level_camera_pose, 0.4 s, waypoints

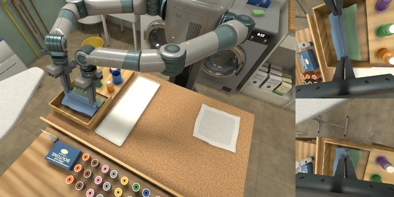R -417 692 526, -12 96 -24, 44 26 86, 5. L -271 691 451, -12 96 -23, 44 26 86, 5. Base. Camera 1585, 1 82 57, 100 -2 0
R396673381488596476544526586005 L432673363488596477544526586005 B500500500

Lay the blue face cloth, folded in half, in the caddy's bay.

R399678387489597478544524586005 L435678368488597478544525586006
